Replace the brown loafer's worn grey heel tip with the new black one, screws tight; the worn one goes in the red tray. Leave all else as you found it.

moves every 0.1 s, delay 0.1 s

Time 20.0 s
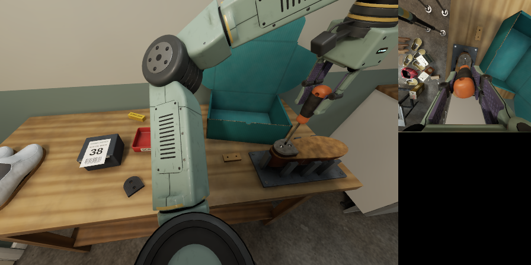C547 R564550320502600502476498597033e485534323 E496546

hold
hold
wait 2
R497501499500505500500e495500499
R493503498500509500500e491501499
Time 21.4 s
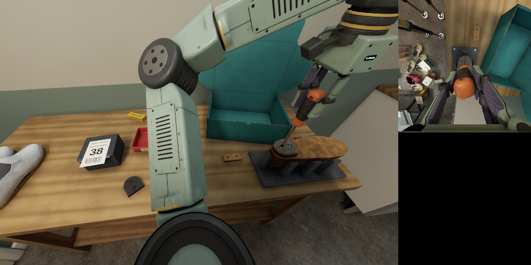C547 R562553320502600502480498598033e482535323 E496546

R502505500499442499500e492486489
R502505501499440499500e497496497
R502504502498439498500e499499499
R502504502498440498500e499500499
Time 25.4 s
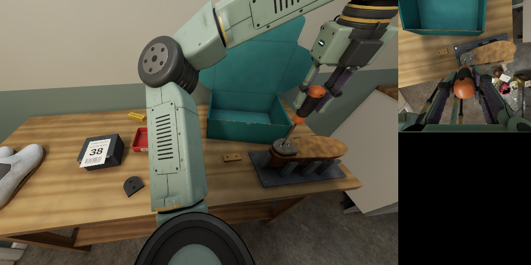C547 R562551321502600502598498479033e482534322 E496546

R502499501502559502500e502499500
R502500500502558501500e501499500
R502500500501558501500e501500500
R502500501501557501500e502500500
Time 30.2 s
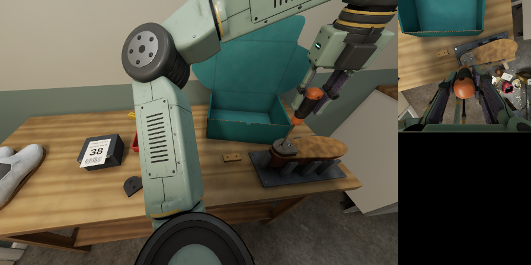C547 R562552322502600503600498495033e478529318 E496546

R500503499498440499500e497497497
R500503500498441499500e497494495
R500503500499445499500e498497497
R501503500499466499500e500501500
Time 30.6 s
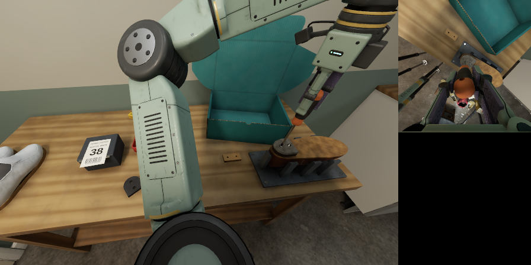C547 R562552321502600502567497574033e477527317 E496546

R501503500500486500500
hold
hold
R500499501500503500500
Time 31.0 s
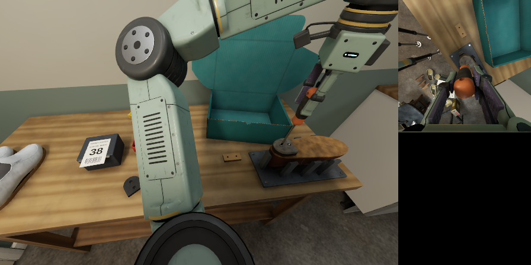C547 R562552321502600503542496591033e477527316 E496546

R499495501500510500500
R500494501500528501500
R500496501501547501500e513521518
R500499502502555502500e511519516
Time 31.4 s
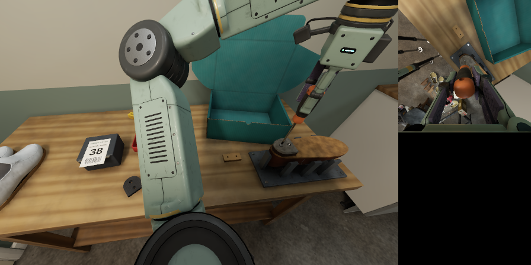C547 R561550321502600502559497581033e479529318 E496546

R500501502502558502500e506509507
R501500501501559502500e502501501
R501500501501559501500e501500500
R502500502501557501500e501499500
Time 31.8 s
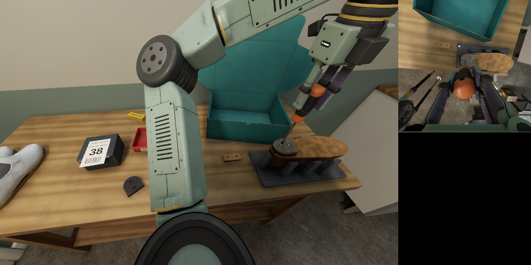C547 R562550322502600502599498510033e482534322 E496546

R502500502502558501500e501499500
R502499501502558501500e502499500
R502500500501558502500e502500500
R502500501501559502500e502500500
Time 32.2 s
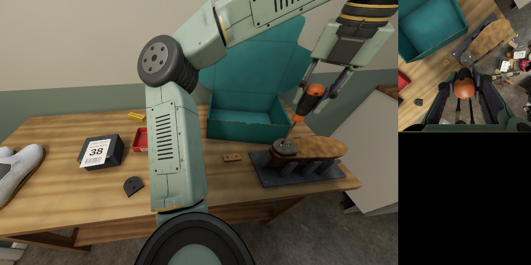C547 R562551322502600503574500433033e482534322 E496546

R502500501501559501500e501500500
R501499500501558501500e501500500
R501500499502557501500e501500500
R501500499502558501500e501499500
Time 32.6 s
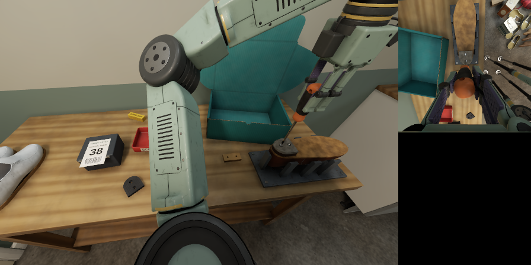C547 R563550323502600502497502400033e483534322 E496546

R501500499501558502500e501499500
R500500499501557502500e501499500
R500500499501558502500e500500500
R499499499501559501500e500500500
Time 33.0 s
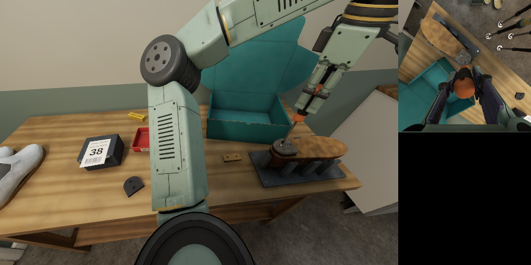C547 R563551322502600503417503445033e483534322 E496546

R499499499501559501500e499500500
R499500499502558502500e499500499
R499500499502555502500e499500499
R499500499501540501500e499500500
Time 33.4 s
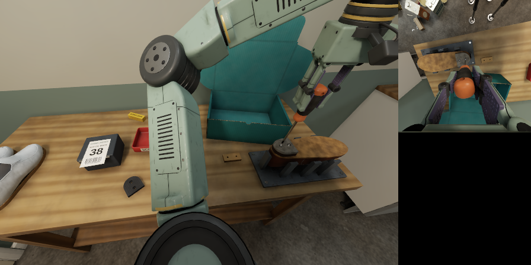C547 R563550322502600503401502517033e483534322 E496546

R500500500500521501500
R500500500500509500500e500500500
hold
hold
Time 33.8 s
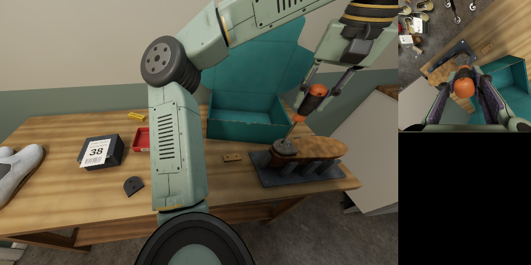C547 R563551322502600503416500554033e483534322 E496546

hold
R499500498
R498501496
R499504497500497500500
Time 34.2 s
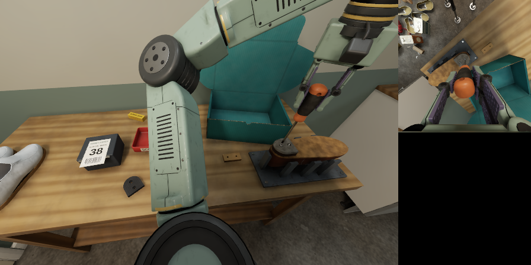C547 R563550321502600503416501554033e483534322 E496546

R500507499500491500500
R501506500499472500500
R501503501499453499500
R501502501498442499500e494488491
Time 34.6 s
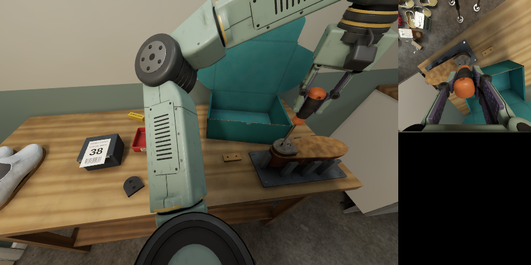C547 R563552320502600503407501537033e481532321 E496546

R501502502498440498500e499498499
R501503502498441499500e501504503
R501503502499440499500e501502501
R500503501499440499500e499502501
